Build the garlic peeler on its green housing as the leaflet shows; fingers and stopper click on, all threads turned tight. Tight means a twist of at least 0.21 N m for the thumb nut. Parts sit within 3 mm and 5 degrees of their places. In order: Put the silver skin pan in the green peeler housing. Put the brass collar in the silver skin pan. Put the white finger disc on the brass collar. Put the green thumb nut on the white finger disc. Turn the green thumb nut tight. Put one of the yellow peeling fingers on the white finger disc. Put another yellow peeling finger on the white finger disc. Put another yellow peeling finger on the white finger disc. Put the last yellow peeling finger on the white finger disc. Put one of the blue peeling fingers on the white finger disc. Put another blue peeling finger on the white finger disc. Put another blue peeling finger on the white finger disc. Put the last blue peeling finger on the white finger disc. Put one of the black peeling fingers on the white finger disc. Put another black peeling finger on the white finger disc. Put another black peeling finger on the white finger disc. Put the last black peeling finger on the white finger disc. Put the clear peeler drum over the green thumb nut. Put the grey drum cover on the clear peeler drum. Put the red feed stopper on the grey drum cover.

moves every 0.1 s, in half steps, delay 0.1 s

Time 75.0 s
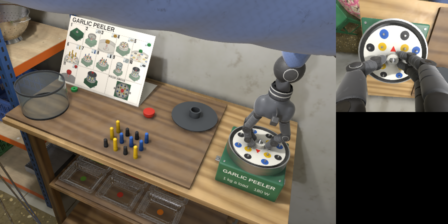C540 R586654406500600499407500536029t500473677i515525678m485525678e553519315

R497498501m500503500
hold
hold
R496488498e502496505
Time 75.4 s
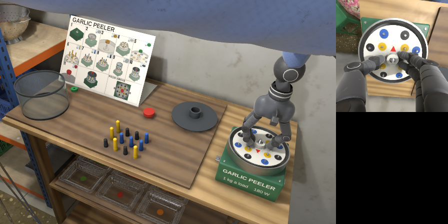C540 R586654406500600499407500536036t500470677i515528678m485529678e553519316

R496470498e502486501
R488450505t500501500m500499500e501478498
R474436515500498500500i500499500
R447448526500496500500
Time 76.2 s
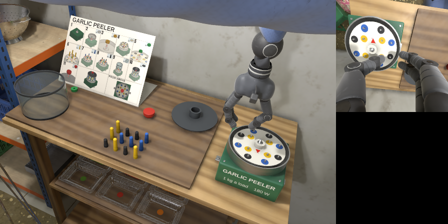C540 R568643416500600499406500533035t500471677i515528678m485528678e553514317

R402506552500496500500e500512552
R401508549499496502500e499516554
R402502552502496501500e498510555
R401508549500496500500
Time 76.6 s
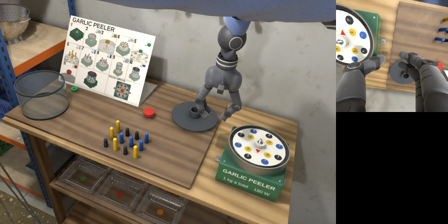C540 R547645428500600499405501530035t500471677i515528678m485528678e553515328

R404502553500496500500
R400508551501496503500
R400508551501496503500
R402506552500496500500e487514572
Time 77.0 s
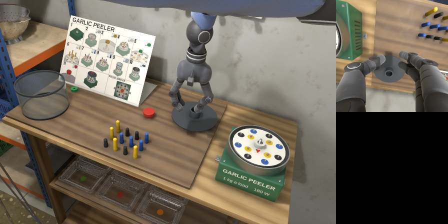C540 R526647439500600499404500527035t500471677i515528678m485528678e552519342

R402506552500496500500e483510579
R402506552500496500500
R402508552502496501500
R402506552502496501500
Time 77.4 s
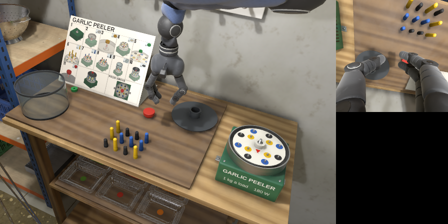C540 R506649451501600499403501524035t500471677i515528678m485528678e548522359

R401506549500496500500e471518580
R401506549500496500500e467514584
R402506552500496500500
R402506552
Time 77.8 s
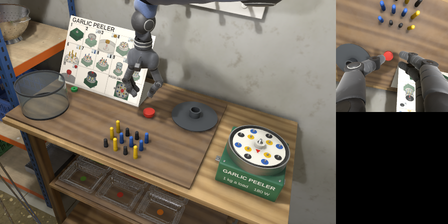C540 R485651462501600500402501521035t500471677i515528678m485528678e542525378

R402508552502496501500e454500587
R403506550e449480593
R403504550500496500500e443494590
R400508551500496500500e441516582
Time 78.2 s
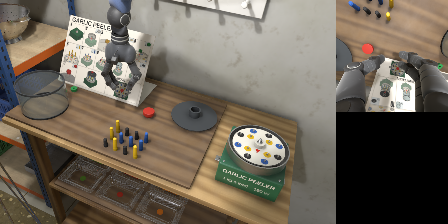C540 R464653473501600500402501519035t500471677i515528678m485528678e531525398

R402506552502496501500e440522575
R403508550502496501500e436520573
R403506550500496500500
R403506550500496500500
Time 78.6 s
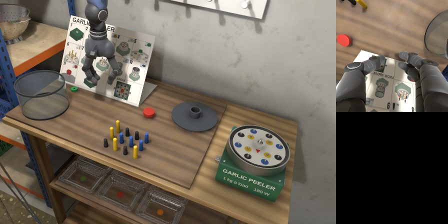C540 R443655485500600500401500516035t500471677i515528678m485528678e518528415

R403508550502496501500
R403508550502496501500
R402508552500496500500e419514563
R409520547500496500500e420518557
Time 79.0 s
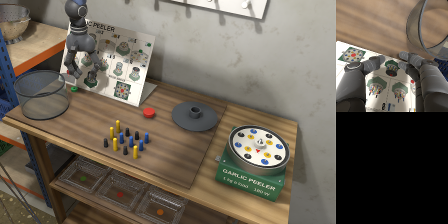C540 R423657496500600499401500513035t500471677i515528678m485528678e501533430

R423542538502496501500e430532542
R450560526e449546523
R478568511503498499500
R496560500
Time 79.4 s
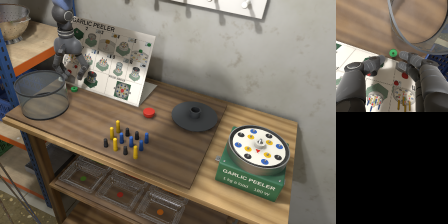C540 R409667504500600499401500511035t500471677i515528678m485528678e486539440

R502542496
R502524496
hold
hold
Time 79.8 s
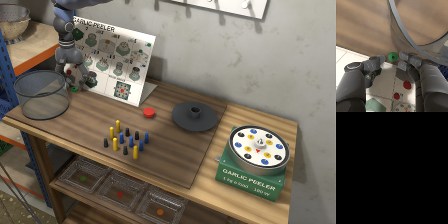C540 R409676504500600500401500510035t500471677i515528678m485528678e483546440

hold
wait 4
R499500497
hold
R499498497
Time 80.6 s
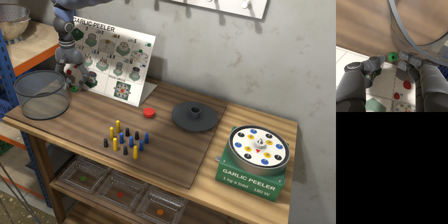C540 R409676504500600500401500510035t500471677i515528678m485528678e483546440

hold
hold
R497510501
R497522505
R496526503
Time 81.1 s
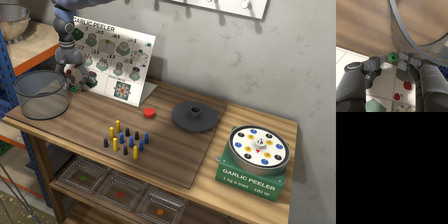C540 R409677504500600500401500510035t500471677i515528678m485528678e483546439

R498522499
R498514499
R498502499
R498500499
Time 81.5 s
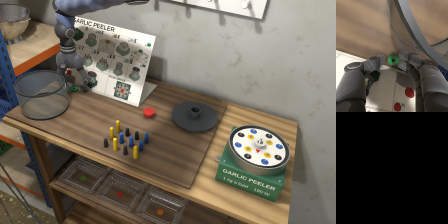C540 R409682504500600500401500510035t500471677i515528678m485528678e482550439

Rt500505500i500496500m500496500
Ri500495500m500495500
Rt500506500m500495500
Rt500506500i500495500m500495500
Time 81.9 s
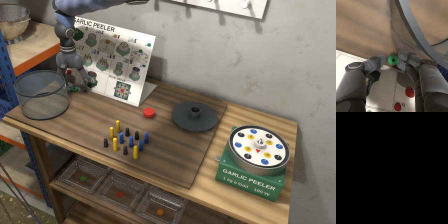C540 R409682504500600500401500510030t500472677i515524678m485524678e482549439

Rt500507499i500495500m500495500
Rt500507499i500495500m500495500
Rt500507499i500494500m500495500
Rt500503499i500499500m500499500
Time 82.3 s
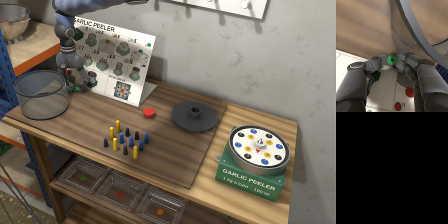C540 R409682504501600500401501510022t500475677i515520678m485520678e482549440

Rt500506498i500497499m500497499
Rt500510496i500495497m500494497
Rt500512496i500493497m500493497
hold
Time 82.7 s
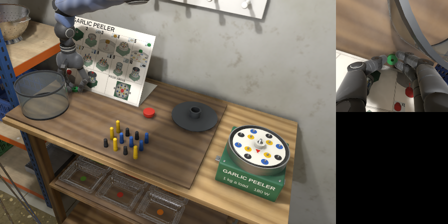C540 R409682504500600500401500510019t500477677i515518678m485519678e482549440

hold
R496482498m500493497
R496462498
R498434499e517458502
